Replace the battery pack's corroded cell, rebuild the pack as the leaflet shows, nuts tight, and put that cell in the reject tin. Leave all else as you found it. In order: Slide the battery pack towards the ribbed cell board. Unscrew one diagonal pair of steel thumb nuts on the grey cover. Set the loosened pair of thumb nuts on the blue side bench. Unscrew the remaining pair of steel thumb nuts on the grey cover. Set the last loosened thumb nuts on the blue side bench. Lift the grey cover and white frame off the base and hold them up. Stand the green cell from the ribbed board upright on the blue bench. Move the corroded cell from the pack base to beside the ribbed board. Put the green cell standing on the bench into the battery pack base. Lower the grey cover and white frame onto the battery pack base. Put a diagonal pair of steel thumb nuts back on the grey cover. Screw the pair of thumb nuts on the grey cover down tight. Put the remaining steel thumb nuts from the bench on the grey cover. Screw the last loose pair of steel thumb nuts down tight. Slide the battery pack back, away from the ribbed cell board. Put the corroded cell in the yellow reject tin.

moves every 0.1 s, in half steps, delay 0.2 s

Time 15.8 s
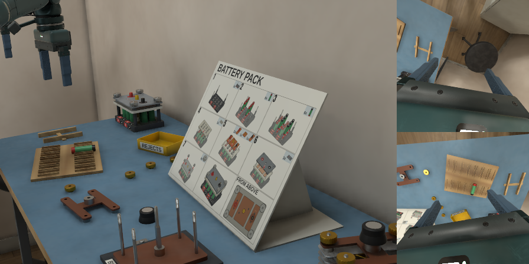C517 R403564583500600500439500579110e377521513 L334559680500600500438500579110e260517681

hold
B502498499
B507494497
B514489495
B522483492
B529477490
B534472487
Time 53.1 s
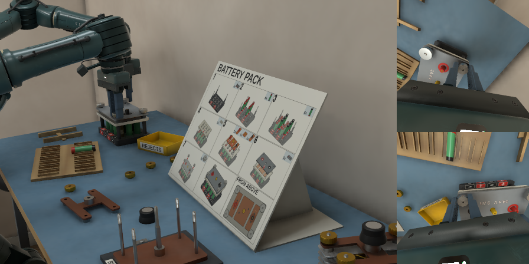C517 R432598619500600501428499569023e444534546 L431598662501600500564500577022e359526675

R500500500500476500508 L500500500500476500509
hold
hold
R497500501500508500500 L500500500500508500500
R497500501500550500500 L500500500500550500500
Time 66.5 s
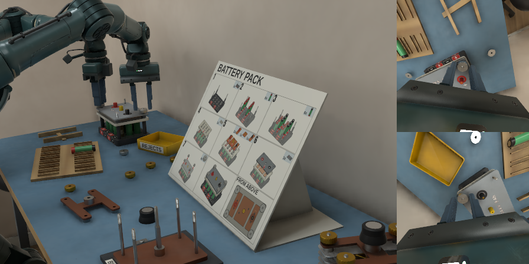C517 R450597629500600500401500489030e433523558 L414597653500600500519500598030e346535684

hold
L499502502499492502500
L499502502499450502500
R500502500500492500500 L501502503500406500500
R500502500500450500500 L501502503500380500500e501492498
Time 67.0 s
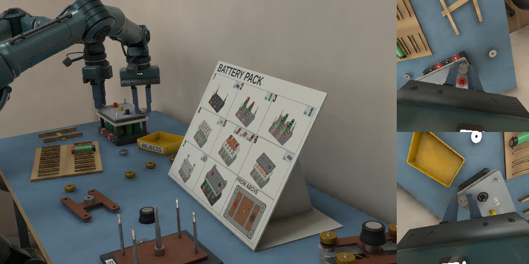C517 R450598629500600501401500489023e433524558 L414598653500600500514500599023e346536684

R500502500500404500500 L501502503500376500500
R499502502500380500500 L501504503500374500500
R499502502500376500500e505512498 L499504502500374500500e502490501
R499502502500376500500 L499504502500374500500
R499502502500376500500 L499504502500376500500
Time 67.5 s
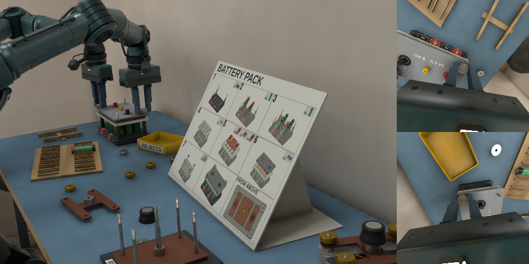C517 R450598629500600501429501429023e434526557 L414598653501600500420501560022e346534684

R499502502499376502500 L499504502501376503500
R499502502499374502500 L499504502501374503500e504486495
R499502502500376500500 L499504502500374500500
R499502502500376500500 L499504502500376500500
R499502502500376500500 L499504502500376500500
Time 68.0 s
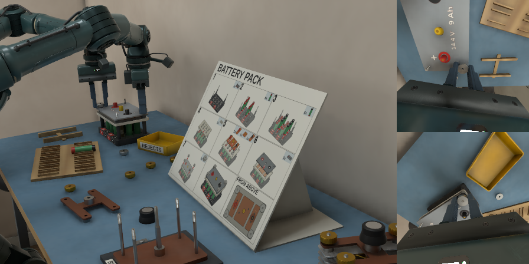C517 R450598629500600500533500406023e436530556 L414598653500600501411500455022e346531683

R500502500500376500500 L499504502499374502500e502488496
R500502500500376500500 L499504502499374502500
R499502502499376502500 L499504502501376503500
R499502502499376502500 L499504502501376503500
R499502502500374500500e502506501 L499504502502374501500
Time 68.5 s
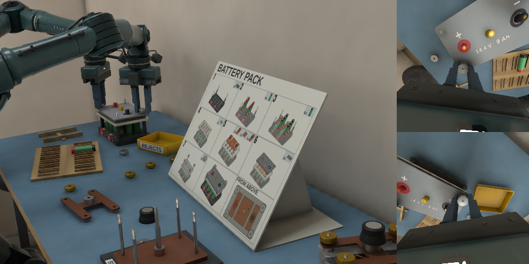C517 R450598629500600500599500488023e438534556 L414598653500600500502500400022e347529682

R500502500501376503500 L499504502502376501500
R500502500501376503500 L499504502501376503500e503484495
R500502500499376502500 L499504502499376502500
R499502502499376502500 L499504502499376502500
R499502502499376502500 L499504502501374503500
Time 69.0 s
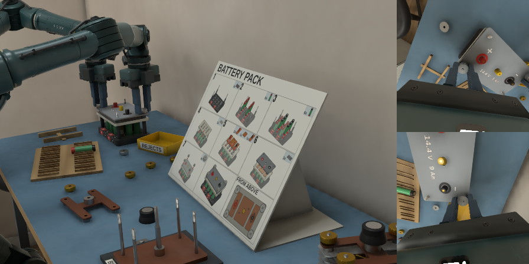C517 R450598629500600500553500585023e439536555 L414598653500600500591500458022e347526681

R499502502499378502500 L499504502501376503500e503482493
R500502500499394502500 L499504502499392502500
R499502502499410502500 L499504502499410502500
R499502502500434500500 L499504502499434502500
R499502502500454500510 L499504502499454502510
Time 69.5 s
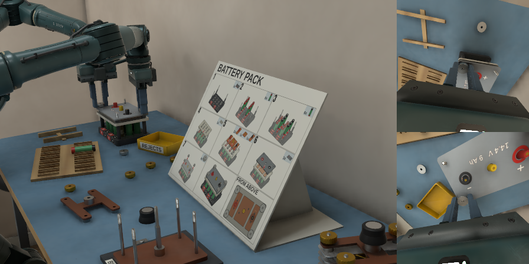C517 R450598629500600500462500592023e439538555 L414598653500600500586500551022e347523680

R499502502500476500507 L499504502499474502509
R500502500500492500500
hold
R503500499500508500500 L500500500500510500500
R502500501500550500500 L500500500500550500500
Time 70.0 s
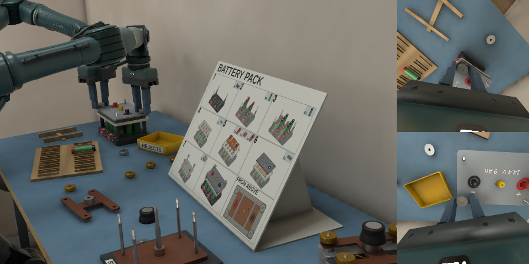C517 R449598629500600500431500572030e439539555 L414598653500600499562501578031e347522680

R500500500500596500500e497488505 L500500500500594500500
R500500500500618500500 L500500500500618500500
R500500500500624500500 L500500500500624500500e498508504
R500500500500624500500 L500500500498624499500
R500500500498622499500 L500500500500622500500
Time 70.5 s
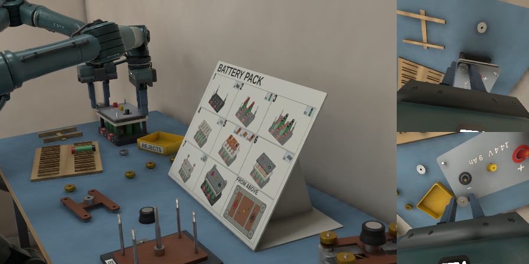C517 R450598629500600500492500600030e439537555 L414598653499600499598501522031e347525681

R500500500500624500500 L500500500501624498500
R500500500500624500500 L500500500499624497500e499506502
R500500500500624500500 L500500500500626500500
R499500502500624500500 L500500500500624500500
R500500500498626499500 L500500500500624500500
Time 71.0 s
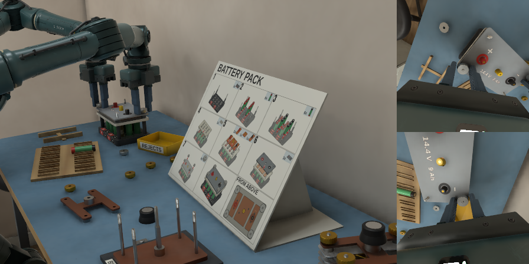C517 R450598629500600500585500552030e438535555 L414598653500600500563500422031e347527682

R500500500498624499500e492482503 L500500500498624499500
R500500500501622498500 L500500500500624500500
R500500500501624498500 L500500500500624500500e499506502
R500500500500626500500 L500500500500626500500
R500500500500624500500 L500500500500624500500
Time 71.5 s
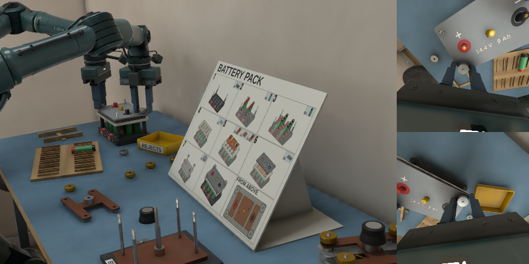C517 R450598629500600500584500446030e437531556 L414598653500600501458501409031e346531683

R500500500500624500500 L500502500498622499500e499506502
R500500500500622500500 L502500501498622499500
R500498500498624499500 L500500500500624500500
R500500500498624499500 L500500500500624500500
R500500500500624500500 L500500500500624500500e499508502
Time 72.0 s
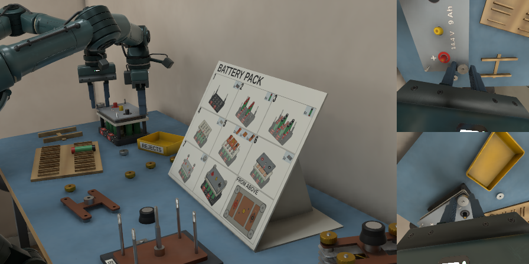C517 R450598629500600500488500401030e435528557 L414598653500600500400500499031e346533683

R500500500500624500500 L500500500500626500500
R500500500500624500500 L500500500500624500500e500502500
R500500500500616500500 L500500500500614500500
R500500500500574500500 L500500500500574500500
R500500500500528500500 L500500500500530500500
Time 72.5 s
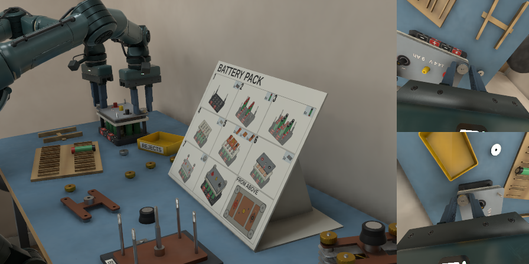C517 R450598629500600500406500467030e433525558 L414598653500600500454500589031e346535684

hold
hold
L501500498
R499500497500500500469 L501500498500500500469
hold
